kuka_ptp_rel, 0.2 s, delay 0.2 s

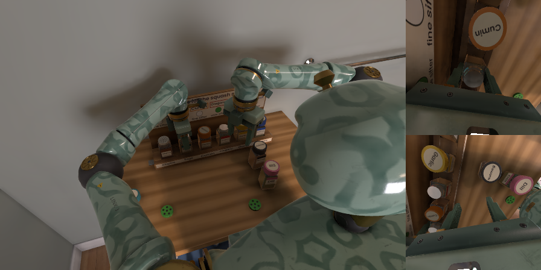R joints 118 17 -89 95 -114 115 -79, 485 -29 146, 0 1 -100, -87 -50 -1, 58. L joints 98 27 -75 82 128 -122 6, 586 134 74, 0 -7 -100, -100 1 0, 43. Torso joints 219. Base. Camera 60 209 609, 70 -19 -69, -28 -96 -2

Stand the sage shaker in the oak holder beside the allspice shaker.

L: PTP_REL {A1 -0.16, A2 0.16, A3 0.04, A4 0.36, A5 -0.35, A6 0.21, A7 0.03}
L: GRIP(54.4)
